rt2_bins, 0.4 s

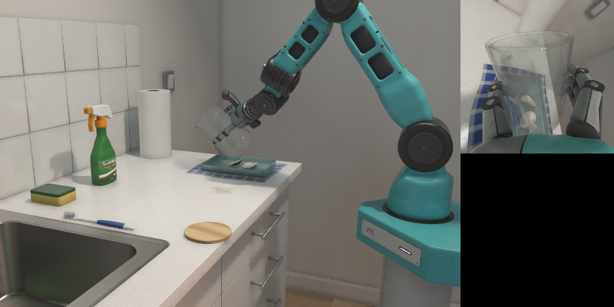R 327 -494 144, 27 -85 -46, -62 -51 59, 99, tips 0 -63 122, 19 51 124, 0 51 123, -19 52 123. Camera 848 792 395, -38 -90 -24, -92 39 0

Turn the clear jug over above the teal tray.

0 126 128 128 128 125 127 51 128 127 127 128 129 128 128 128 128 128 128 128
